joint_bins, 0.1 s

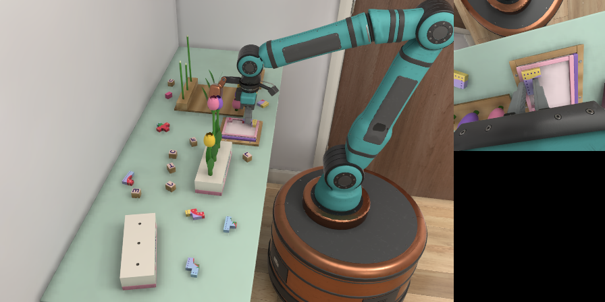R joints -20 -21 132 0 70 3, 397 125 36, 0 0 -100, -30 96 0, 15. Base. Camera -112 1329 949, 34 -70 -63, -90 -45 0

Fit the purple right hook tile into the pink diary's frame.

128 128 128 128 128 128 71 128 128 128
